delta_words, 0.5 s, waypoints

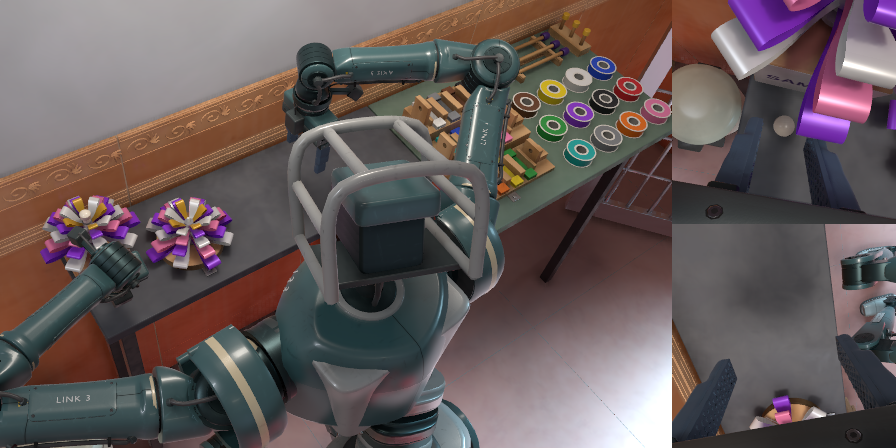R 49 991 928, 0 100 0, 59 0 -81, 81. L -288 1110 670, -24 90 36, 81 -1 58, 35. Base. Camera 1943, 9 79 60, 99 -11 0

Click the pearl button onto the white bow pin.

R right 0 L left 6 down 27 away 10 tipaway 0 close 35 B500500500
